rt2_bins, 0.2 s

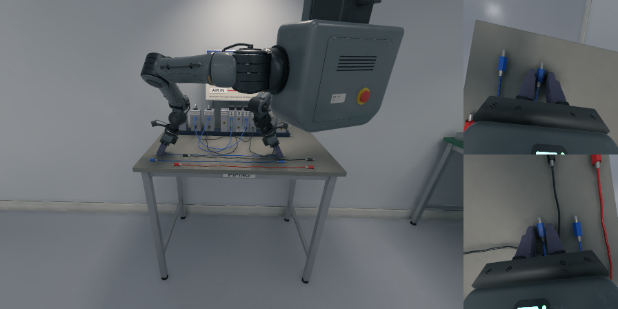R 317 -100 17, -20 -46 -87, -92 39 0, 25. L 560 469 17, 19 46 -87, 92 -39 0, 25. Base. Camera -524 539 504, 82 -36 -44, -39 -92 2

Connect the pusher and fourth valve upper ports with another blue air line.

0 128 128 128 128 128 129 254 128 128 128 128 128 128 255 128 128 128
